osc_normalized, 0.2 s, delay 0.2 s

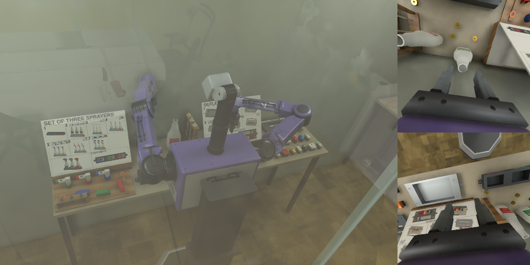R 408 -258 273, 1 1 -100, -3 100 1, 50. L 664 133 257, -1 0 -100, -1 100 0, 50. Base. Camera -716 455 1361, 68 -33 -65, -34 -93 12

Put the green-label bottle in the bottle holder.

[0.004, 0.190, -0.001, 0.010, -0.005, 0.000, -0.06, -0.017, 0.008, 0.005, 0.000, 0.005, 0.000, -0.07, 0.000, 0.000, -0.001]
